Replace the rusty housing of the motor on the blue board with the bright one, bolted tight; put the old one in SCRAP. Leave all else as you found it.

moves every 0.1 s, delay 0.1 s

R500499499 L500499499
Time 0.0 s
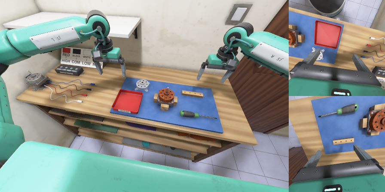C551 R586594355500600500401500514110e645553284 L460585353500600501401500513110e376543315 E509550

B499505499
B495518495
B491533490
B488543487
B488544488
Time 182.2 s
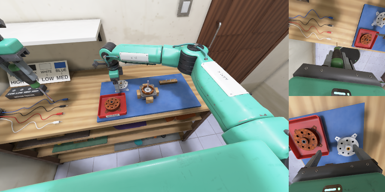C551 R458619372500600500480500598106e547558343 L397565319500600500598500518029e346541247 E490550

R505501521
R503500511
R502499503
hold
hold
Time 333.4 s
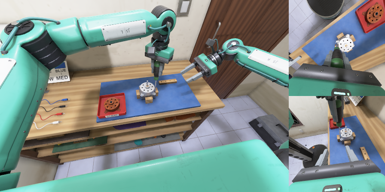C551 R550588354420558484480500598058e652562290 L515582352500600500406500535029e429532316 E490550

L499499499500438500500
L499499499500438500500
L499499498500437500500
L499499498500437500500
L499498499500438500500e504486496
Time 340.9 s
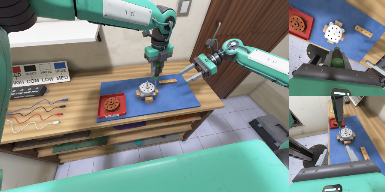C551 R550589354420558484480500598058e652562290 L515582353500600499589500546029e438504305 E490550

L499506498501467499500
L500507499500473500500
L500507499500493500500
L499505499500523500500
L499502498501547500500
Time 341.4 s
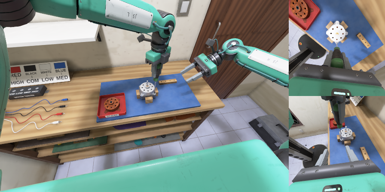C551 R550588354420558484480500598058e652562290 L515586353500600500578500563029e440503304 E490550

L499501499500559499500
L499501499500561500500
L499501499500561500500
L499501499501562499500e492519510
L499501499500562499500
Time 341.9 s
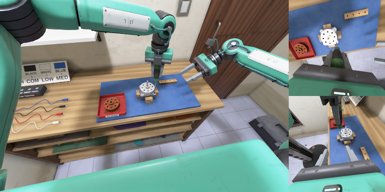C551 R550588354420558484480500598058e652562290 L515586352500600500592500462029e434512310 E490550

L499501499500562499500
L499501499500562500500
L499501499501562499500
L499502499501562499500
L499502499500562499500e497516506
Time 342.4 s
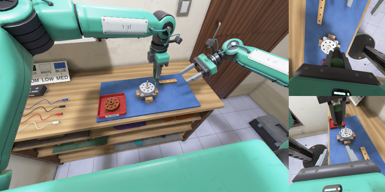C551 R550588354420558484480500598058e652562290 L515586353500600501508501400029e431521313 E490550

L499502499500562500500
L500502499500562500500
L500502499500562499500
L499502499500562499500
L499502499500562499500
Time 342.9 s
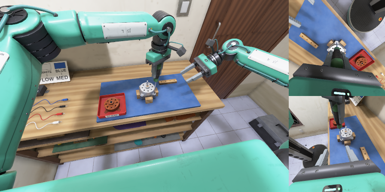C551 R550589354420558484480500598058e652562290 L515586353500600501415500447029e430528316 E490550

L500502498500562499500e500514504
L500502498500562499500
L500502498500562499500
L500502499499562499500
L500501498499558499500
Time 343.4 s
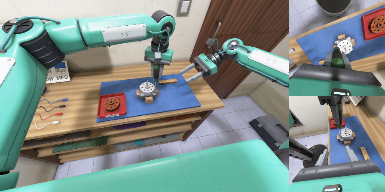C551 R550588354420558484480500598058e652562290 L515585353500600501414499551029e429534317 E490550

L500495498499537499500
L500488498500511499500
L500488498499478499500e502490498
L499494498500453500500
L499498499500441500500
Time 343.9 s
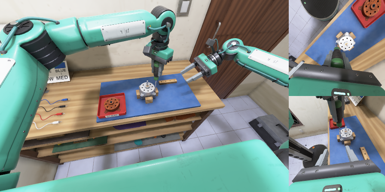C551 R550588354420558484480500598058e652562290 L515582353501600500414500550029e429532316 E490550

L499499499500438500500
L499499499500438500500
L499498499500438500500e503487496
L499498498500438499500
L499498499500437499500
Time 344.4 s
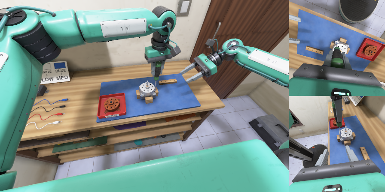C551 R550589354420558484480500598058e652562290 L515582352500600501417501445029e430526315 E490550

L499499499500437500500
L499499499500438500500e506486495
L499498499500438500500
L499498499500438499500
L499498499500437499500
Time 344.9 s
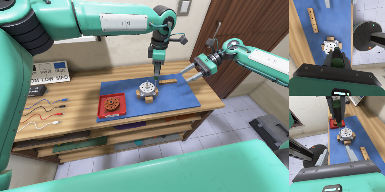C551 R550588354420558484480500598058e652562290 L515582353500600500513500401029e431519312 E490550

L498499499500437500500e507484493
L499499498500438500500
L499498498500438500500
L500498499500438500500e510483492
L499498499500437499500
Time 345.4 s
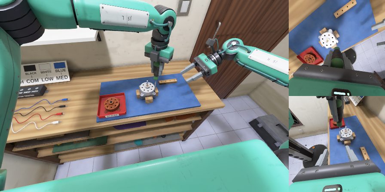C551 R550588354420558484480500598058e652562290 L515582352500600500595500469029e435510308 E490550

L499498499500437499500
L499499499500442500500
L499499499500463500500
L499499499500485500500
hold
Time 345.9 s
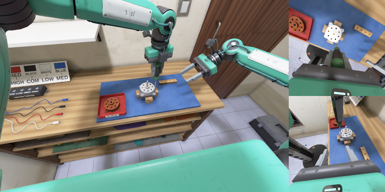C551 R550589354420558484480500598058e652562290 L515583353500600500589499545029e438503305 E490550

hold
L499503498500482500500e508496497
L499506498499466500500
L499508498499473500500
L499507498500493500500
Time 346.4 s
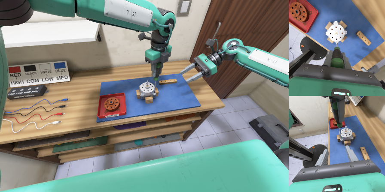C551 R550588354420558484480500598058e652562290 L515585352500600499570500571029e441501303 E490550

L499505499500523500500
L499501498500547500500
L499501498500559500500
L499501498500561500500
L499501499499562500500e492522512
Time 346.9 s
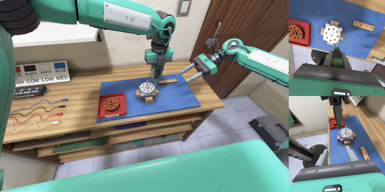C551 R550588354420558484480500598058e652562290 L515586352500600500600500505029e436508307 E490550

L499501499499562500500
L499502499499562500500
L498502498500562499500
L498502498500562499500e493519508
L499502498499562499500
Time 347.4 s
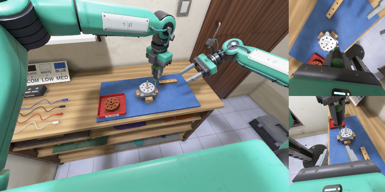C551 R550588354420558484480500598058e652562290 L515586352500600501550501413029e432517312 E490550

L499502499499562500500
L499502499499562500500
L499502498499563500500
L499502498499563499500e498516506
L499502498499562499500
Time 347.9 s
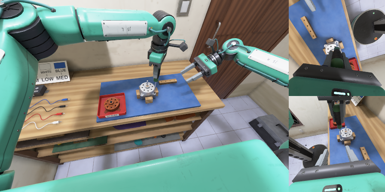C551 R550588354420558484480500598058e652562290 L515586353499600501445500416029e430525314 E490550

L499502498499562499500
L500503498499562500500
L500503498499562500500
L499503498499562500500
L499503498499562499500e499512503
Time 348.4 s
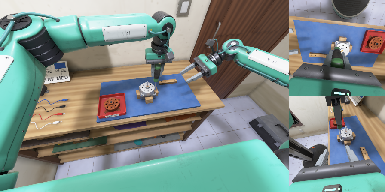C551 R550589354420558484480500598058e652562290 L515586353499600501401499510029e429532316 E490550

L499503498498562499500
L500502498499558500500
L500495497499538500500
L499489498499512500500
L499488498499479499500
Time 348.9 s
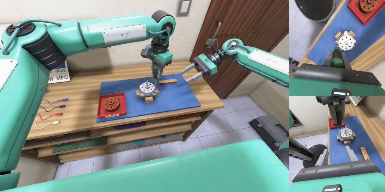C551 R550589354420558484480500598058e652562289 L515584352500600500434500576029e429534317 E490550

L499494498499453500500
L499498498500440500500
L499499499500438500500e503488497
L499498499500438500500
L499498499500438500500
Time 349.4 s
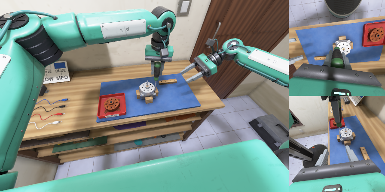C551 R550588354420558484480500598058e652562290 L515583352500600500401500487029e429528315 E490550

L499499499500438500500
L499499499500437500500
L499498499500437500500e505487496
L499498499500438500500
L499498499500438500500
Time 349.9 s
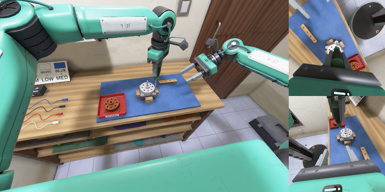C551 R550588354420558484480500598058e652562290 L515583352500600500468500405029e431522313 E490550

L499499499500438500500e507484494
L499499499500437500500
L499498499500437500500
L499498498500438500500
L499498498500438500500
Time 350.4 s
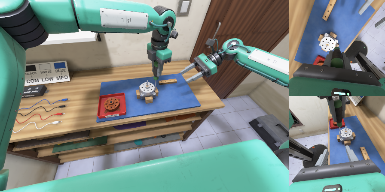C551 R550588354420558484480500598058e652562290 L515583352500600499572499430029e433513310 E490550

L499498499500438500500e512482491
L499499499500437500500
L499498499500437500500
L499498499500442500500
L499498499500463501500
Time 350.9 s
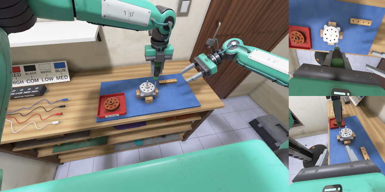C551 R550588354420558484480500598058e652562290 L515582352501600500595500533029e438503305 E490550

L499499499500485500500
hold
hold
L499502498500481500500
L500506498500465500500
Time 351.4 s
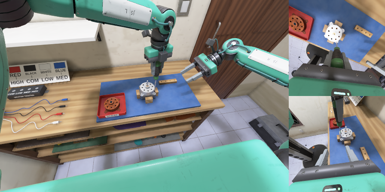C551 R550588354420558484480500598058e652562290 L515583352501600499585500553029e440502303 E490550

L500508498500473500500
L500508498500494500500
L499505499500522500500e499509506
L499502499500544500500
L499502499500556500500
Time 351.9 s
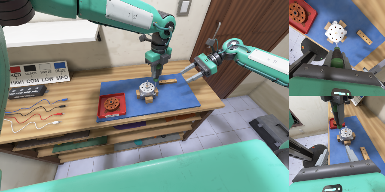C551 R550588354420558484480500598058e652562290 L515586352500600500588500548029e440503304 E490550

L499502498500559500500
L499502499500560500500
L499502499499560500500
L499502499499559500500e493520510
L498502498500559500500
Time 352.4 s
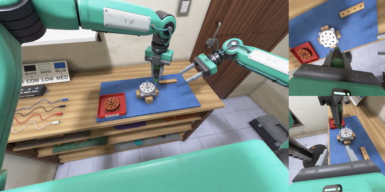C551 R550588354420558484480500598058e652562290 L515586352499600500585501448029e435512310 E490550

L498502498500560499500
L499502499499560500500
L499502499499560500500
L499502499499559500500e497517507
L499502498499559499500
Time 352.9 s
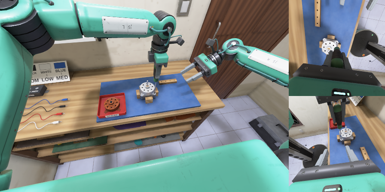C551 R550588354420558484480500598058e652562290 L515586352499600501497501400029e432520313 E490550

L499502498499560500500
L499502498499560500500
L499503498499560500500e498516505
L499503498499560499500
L499503498499557499500
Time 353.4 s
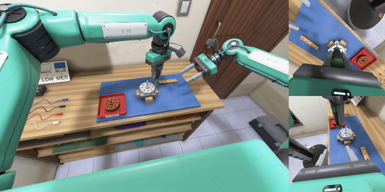C551 R550588354420558484480500598058e652562290 L515586353499600502412500452029e430527315 E490550

L499503498499538500500
L500503498499517500500
hold
hold
L499501498499495499500
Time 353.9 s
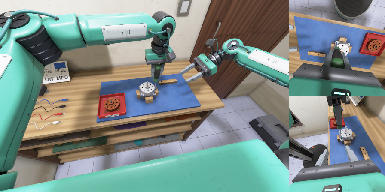C551 R550588354420558484480500598058e652562290 L515586353499600502402500481029e429529316 E490550

L499499498499488499500
L499493498499490500500
L500486498499496500500
L500481498
L500481499500500499500
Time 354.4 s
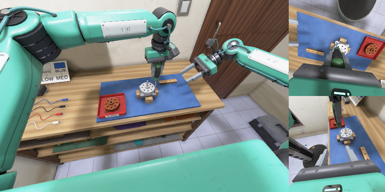C551 R550588354420558484480500598058e652562290 L515581352500600500405500470029e430527315 E490550

L503487499501500497500
L506493498501501494500
L510498498502502491500
L513500498502502489500e492507501
L516501497503501487500
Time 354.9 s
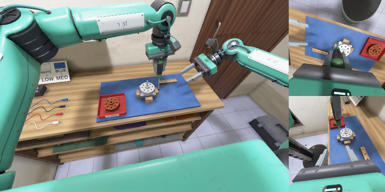C551 R550588354420558484480500598058e652562290 L520578352512599503405512472029e427528315 E490550

L517501497503502486500
L519504497503502485500
L520508498503502484500
L521511498504502484500
L521512497504502484500
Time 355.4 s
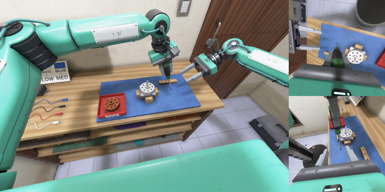C551 R550588354420558484480500598058e652562290 L530582352538592508411538477029e422536316 E490550

L520514497504502485500
L519516497504502486500
L519517497504502487500
R499500499 L518516498503501488500
R497503498500500498500 L515514498503501490500
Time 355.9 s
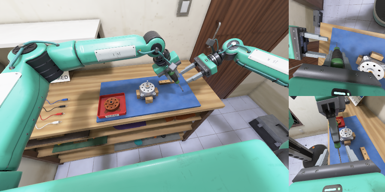C551 R550588354420558484480500598058e652562290 L541590351559580512422560483029e419550318 E490550

R495507498501500496500 L511511498502501492500
R493510497501500495500 L505506498502501495500
R492512497501500494500 L501501498
R492514497502500493500
R492513497502500492500
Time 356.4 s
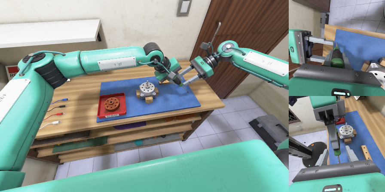C551 R547594353426565485480500598058e650562292 L544594351565575514427566486029e419555318 E490550

R493511497501500493500
R494509498501500495500
R496505498
R498501498
hold
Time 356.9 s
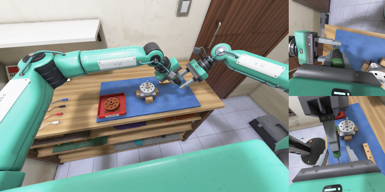C551 R545599352430570486480500598058e649563295 L544594351565575514427566486029e419554318 E490550

hold
R499499499500500499460
R499499499500500499460
R499499499500500500460
R499499499500500500465
hold
